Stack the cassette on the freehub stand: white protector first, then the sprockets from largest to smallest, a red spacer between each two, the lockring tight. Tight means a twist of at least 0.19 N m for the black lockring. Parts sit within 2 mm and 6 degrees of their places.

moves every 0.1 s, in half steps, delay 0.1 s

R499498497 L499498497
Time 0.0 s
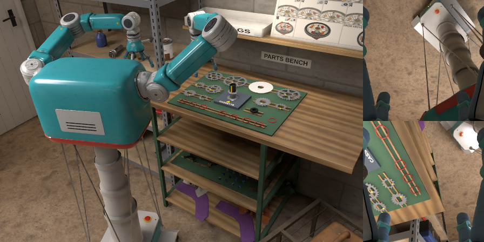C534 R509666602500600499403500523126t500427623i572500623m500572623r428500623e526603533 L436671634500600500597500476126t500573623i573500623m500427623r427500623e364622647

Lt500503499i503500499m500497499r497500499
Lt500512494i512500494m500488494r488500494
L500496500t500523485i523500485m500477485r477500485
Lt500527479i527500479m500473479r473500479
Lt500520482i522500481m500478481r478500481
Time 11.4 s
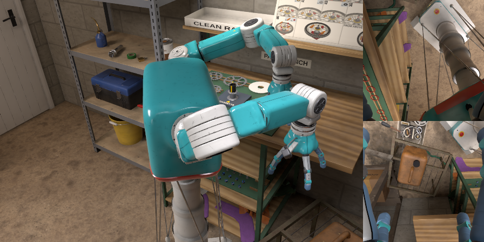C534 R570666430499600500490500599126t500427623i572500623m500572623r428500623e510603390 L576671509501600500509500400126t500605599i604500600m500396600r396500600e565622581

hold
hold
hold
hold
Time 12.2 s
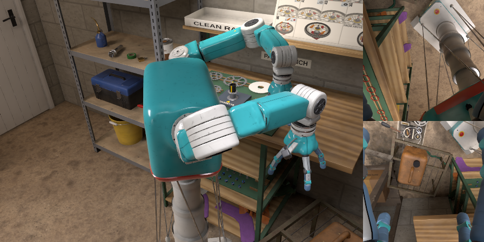C534 R569667429499600500490500600126t500427623i572500623m500572623r428500623e509604391 L576671509501600500509500400126t500605599i604500600m500396600r396500600e565623581

R502538501e497528510 L500540500e504546502
R500548500e500532509 L500548500e506550501
R497548501e501532507 L498548499e506548501
R498538499e499532506 L498538499e504542500
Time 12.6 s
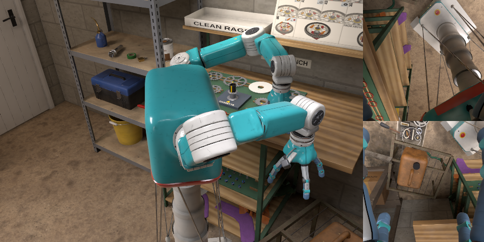C534 R570676430499600500490500600126t500427623i572500623m500572623r428500623e509609393 L576680509500600500509500400126t500605599i604500600m500396600r396500600e566632581

R500534500e499534506 L497536501e504540502
R500538500e500536504 L497538501e504542502
R497538501e500538504 L500536500e504542500
R498536499e500538504 L500536500e504542500
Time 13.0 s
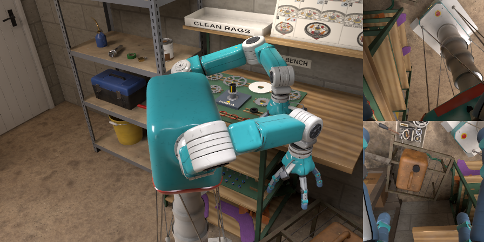C534 R570685430499600500490500600126t500427623i572500623m500572623r428500623e509616394 L576690509500600500509500400126t500605599i604500600m500396600r396500600e567642581

R498538499e500538504 L498538499e504544500
R500538500e500538504 L498538499e504544500
R500538500e500538504 L498538499e504544500
R498538499e500538504 L497540501e506544501
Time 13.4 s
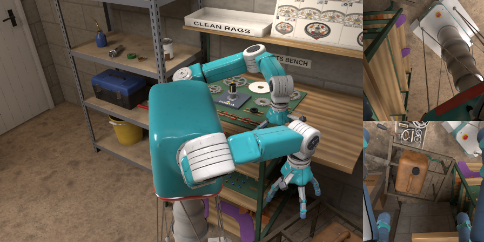C534 R570694430499600500490500600126t500427623i572500623m500572623r428500623e509625395 L576699509500600500509500400126t500605599i604500600m500396600r396500600e568651581

R497536501e500538504 L499536502e506544501
R497538501e500538504 L500536500e506544501
R497538501e499536506 L500536500e504542500
R498534499e497534507 L498534499e504542500
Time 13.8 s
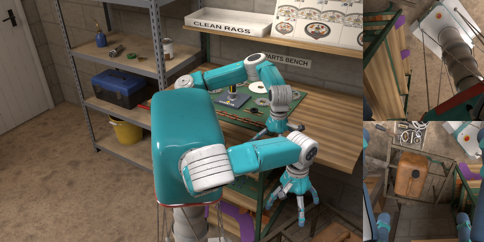C534 R570703430499600500490500600126t500427623i572500623m500572623r428500623e508633396 L576707509500600500509500400126t500605599i604500600m500396600r396500600e569661581

R498526499e494534508 L498526499e504538500
R498514499e494524508 L497514501e503526499
Re495508506 L497502501
hold
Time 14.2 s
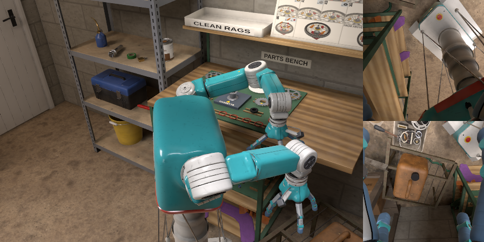C534 R570709430499600500490500600126t500427623i572500623m500572623r428500623e507640397 L576714509500600500509500400126t500605599i604500600m500396600r396500600e570668581

R496498500
L499502497
hold
L497498505t500496505i494500506m500506506r506500506
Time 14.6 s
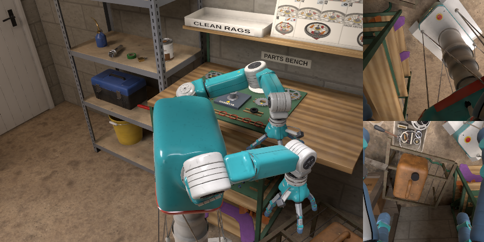C534 R569709430499600500490500600126t500427623i572500623m500572623r428500623e507639398 L576714509500600500509500400126t500605599i604500600m500396600r396500600e570668581

L496496522t500489510i488500511m500512511r512500511
L494496546t500489510i490500509m500510509r510500509
L490496573t500493505i496500503m500504503r504500503
L486494593500498500500t500502496i501500498m500499498r499500498
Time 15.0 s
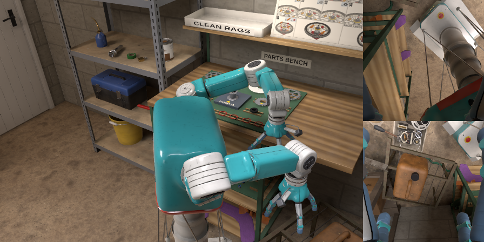C534 R569709430499600500490500600126t500427623i572500623m500572623r428500623e507639398 L575713514501600500509500400126t500592612i593500612m500407612r407500612e570668586

L486494604t500502496i503500496m500497496r497500496
L486494608502498501500t500495503i514500486m500485486r486500486
L487494609t500494505
R498498499 L486494608t500494504
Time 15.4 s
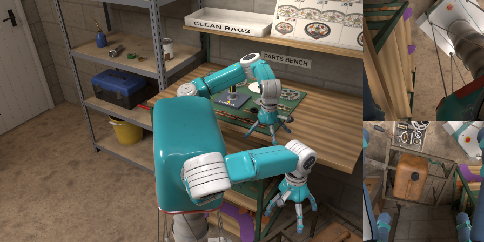C534 R570709430499600500490500600126t500427623i572500623m500572623r428500623e507639398 L573713536501600500511499401126t500591611i592500612m500407612r408500612e567669608

L487494607499498502500t500493505
L487494607t500495503i501500500m500504504r499500500
L486494608t500499501i503500496m500498498r497500496
L486492608502498501500t500499501i495500504m500506505r505500504
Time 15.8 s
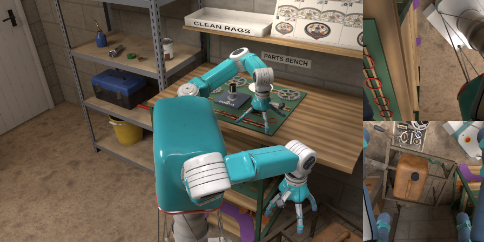C534 R569709430499600500490500600126t500427623i572500623m500572623r428500623e507639398 L570712559500600499512499401126t500583617i601500604m500399603r399500604e558671630

L487492607i488500509m500507505r512500509e417500585
L487494607i492500506m500511508r508500506
L487494607500498500500i494500503m500512508r506500503
L486494608i491500505m500511507r509500505
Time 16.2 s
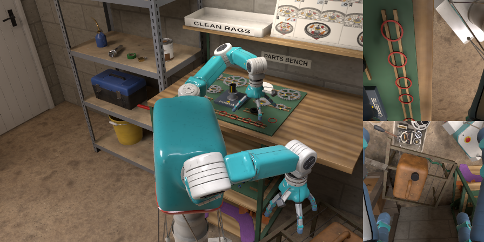C534 R569709430499600500490500600126t500427623i572500623m500572623r428500623e507639398 L568711583500600500512499401126t500582618i592500612m500407610r408500612e540672649

L486492608t500494503i494500504m500506504r506500504
L487492607502498501500t500499500i499500501m500499499r501500501
L488494608t500501499i495500503m500502501r505500503
L488494608t500494502i488500506m500513506r512500506
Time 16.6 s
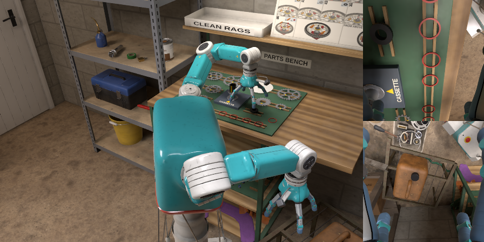C534 R569709430499600500490500600126t500427623i572500623m500572623r428500623e507639398 L565710607500600499514499401126t500579619i586500615m500416616r414500615e519673660

L486494608t500501499i499500501m500500501r501500501
L487494607500498500500t500499500i497500501m500502501r503500501
L488494603t500505498i502500500m500497499r498500500
L489494592t500503499
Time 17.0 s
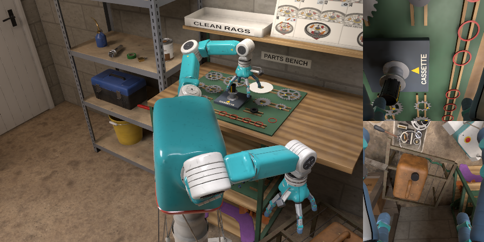C534 R569709430499600500490500600126t500427623i572500623m500572623r428500623e507639398 L563709630500600499515499401126t500579619i582500617m500419618r418500617e500671663

L490494571i501500500r499500500
L493496548503498499500
L498498523
hold
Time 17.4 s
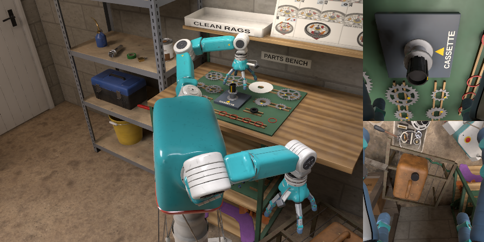C534 R569709430499600500490500600126t500427623i572500623m500572623r428500623e507639398 L561708646500600500516500401126t500582618i582500618m500418618r418500618e492669662

hold
hold
hold
L498496499
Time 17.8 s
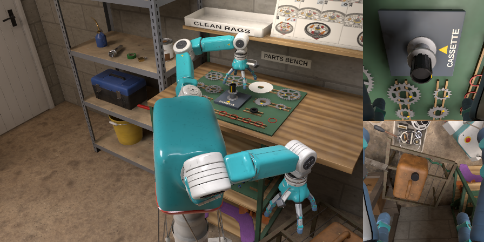C534 R569709430499600500490500600126t500427623i572500623m500572623r428500623e507639398 L561708647500600500516500401126t500582618i582500618m500418618r418500618e492669662

L498494499
hold
hold
L513498511504500497500
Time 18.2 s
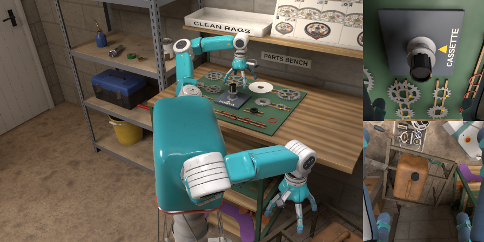C534 R569709430499600500490500600126t500427623i572500623m500572623r428500623e507639398 L561708647500600500516500401126t500582618i582500618m500418618r418500618e492669662

L527500526507500495500
L546502547511500492500
L562502561517502488500
L571508570520502485500
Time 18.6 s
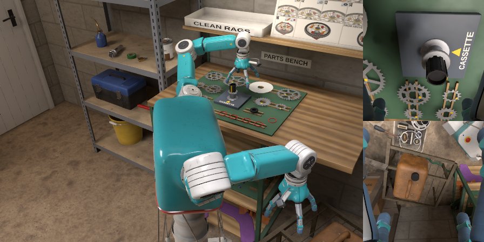C534 R569709430499600500490500600126t500427623i572500623m500572623r428500623e507639398 L567708653504600505516504401126t500582618i582500618m500418618r418500618e495670663

L571516570520500485500
L563538563517500488500e535514501
L555562555512500493500
L546576547510500494500
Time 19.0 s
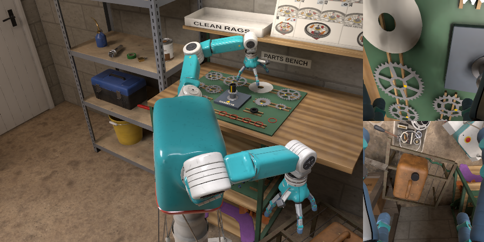C534 R569709430499600500490500600126t500427623i572500623m500572623r428500623e507639398 L582713667513598518517516403126t500582618i582500618m500418618r418500618e504674663

L538580541507500495500
L529564532502500496500
L521544526495500502500
L517528526486500511500
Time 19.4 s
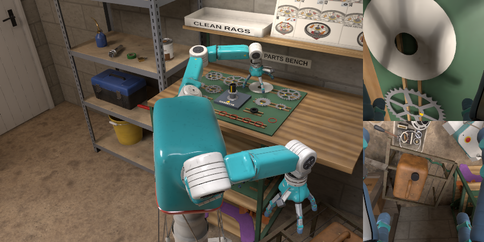C534 R569709430499600500490500600126t500427623i572500623m500572623r428500623e507639398 L592729676516596522517519403126t500582618i582500618m500418618r418500618e510679664

L518516527476500517500
L519510525473500520500
L516508521473500518500
L507502512484500510500
